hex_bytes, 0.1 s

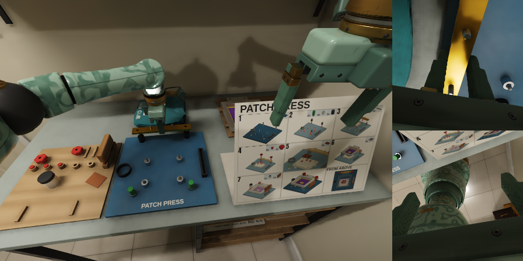R 192 165 196, 1 100 0, 100 -1 -1, 110. L -129 410 426, -1 100 0, 12 0 -99, 26. Base. Camera 490, 0 71 71, 100 0 0

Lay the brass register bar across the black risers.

8008008008008008000008047FE818800800800DA1800800800
